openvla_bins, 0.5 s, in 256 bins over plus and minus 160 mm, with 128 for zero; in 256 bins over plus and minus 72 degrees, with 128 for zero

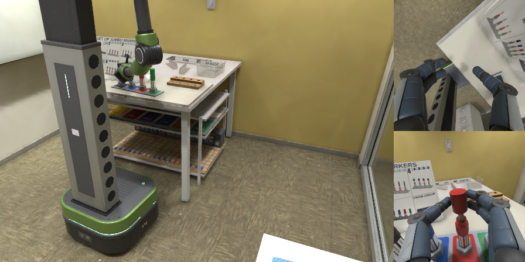R -347 -411 1905, 53 -37 76, 85 25 -47, 24, tips 0 -22 145, 12 20 147, -12 20 146. L -765 -499 2018, -2 89 45, 90 -18 40, 50, tips 0 34 146, 12 -33 147, -12 -33 147. Base. Camera 1437, 2 -89 -45

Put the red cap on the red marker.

128 148 138 130 127 130 19 128 128 128 128 128 128 128 128 128 128 128 128 128 128 128 101 128 128 128 128 128 128 128 128 128 128 128 128
